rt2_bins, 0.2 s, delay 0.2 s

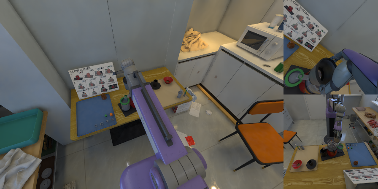R 697 5 1081, -2 -9 -100, 99 -15 0, 82, tips 15 0 122, 23 98 121, 6 96 123, -8 28 64, -17 31 56. Base. Head -20 49. Camera 30 144 1672, 62 -23 -75, -35 -94 0

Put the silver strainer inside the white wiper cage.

0 129 120 111 128 127 125 70 128 128 128 128 128 128 128 128 128 128 128 128 128 128 128 128 128 128 128 128
